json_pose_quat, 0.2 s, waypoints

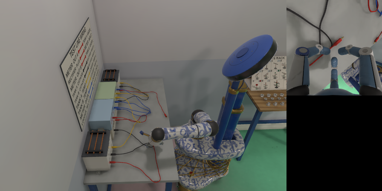R 416 226 42, 8 -51 -86, -80 -55 25, 23, tips 0 -20 133, 17 10 133, -17 10 133. Base. Camera 459 1096 1134, 1 -78 -63, -100 1 -3
{"arm": {"position": [0.416, 0.226, 0.042], "rotation": [0.220, 0.866, -0.423, 0.153], "gripper": 0.023, "thumb": [0.000, -0.020, 0.133], "index": [0.017, 0.010, 0.133], "middle": [-0.017, 0.010, 0.133]}, "base": [0.000, 0.000, 0.000]}

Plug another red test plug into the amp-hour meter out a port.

{"arm": {"position": [0.417, 0.216, 0.036], "rotation": [0.204, 0.870, -0.425, 0.142], "thumb": [0.000, -0.020, 0.132], "middle": [-0.017, 0.009, 0.133]}}
